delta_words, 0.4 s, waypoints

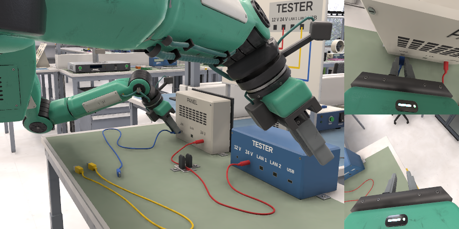R 204 163 519, 60 79 8, 13 1 -99, 28. L 8 321 1275, 53 80 29, 47 1 -88, 15. Base. Camera 368, 0 21 98, 100 0 0

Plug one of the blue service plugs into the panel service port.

R left 1 L right 9 away 5 tipaway 0 close 15
